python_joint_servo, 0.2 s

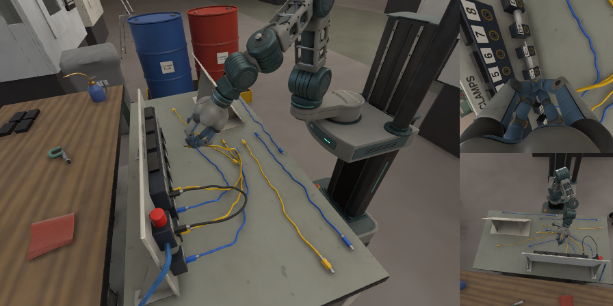R joints 4 -33 7 118 28 25 -109, 668 69 211, 57 -17 -80, -35 84 -42, 2, tips 0 -7 158, 14 0 160, 0 14 160, -9 0 158. Torso joints 583. Base. Camera 693 653 632, -18 -74 -65, -96 28 -6
arm.servo_j([0.065, -0.572, 0.124, 2.057, 0.485, 0.431, -1.896])
arm.gripper.move(0.002)
arm.move_thumb(0.000, -0.007, 0.158)
arm.move_index(0.014, 0.000, 0.160)
arm.move_middle(0.000, 0.014, 0.160)
arm.move_ring(-0.009, 0.000, 0.158)
torso.move(0.583)
base.move(0.000, 0.000, 0.000)

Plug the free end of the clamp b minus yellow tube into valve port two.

arm.servo_j([0.054, -0.572, 0.174, 1.934, 0.403, 0.460, -2.011])
arm.gripper.move(0.000)
arm.move_thumb(0.000, 0.020, 0.138)
arm.move_index(-0.030, 0.000, 0.125)
arm.move_middle(0.000, -0.029, 0.125)
arm.move_ring(0.031, 0.000, 0.126)
